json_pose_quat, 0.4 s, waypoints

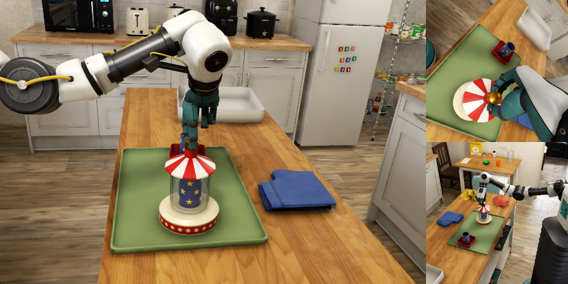R 523 -486 204, -9 -15 -98, 52 84 -17, 23, tips 16 26 125, 24 64 126, 7 65 126, -10 40 66, -22 39 59. Base. Camera 83 -1068 535, 59 69 -41, 77 -63 6
{"arm": {"position": [0.523, -0.486, 0.204], "rotation": [0.025, -0.271, -0.959, 0.083], "gripper": 0.023, "thumb": [0.016, 0.026, 0.125], "index": [0.024, 0.064, 0.126], "middle": [0.007, 0.065, 0.126], "ring": [-0.010, 0.040, 0.066], "little": [-0.022, 0.039, 0.059]}, "base": [0.000, 0.000, 0.000]}

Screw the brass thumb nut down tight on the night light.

{"arm": {"rotation": [0.042, -0.474, -0.876, 0.076], "gripper": 0.007, "thumb": [0.016, 0.039, 0.122], "index": [0.023, 0.057, 0.124], "middle": [0.006, 0.060, 0.124], "ring": [-0.010, 0.040, 0.063], "little": [-0.021, 0.040, 0.057]}}
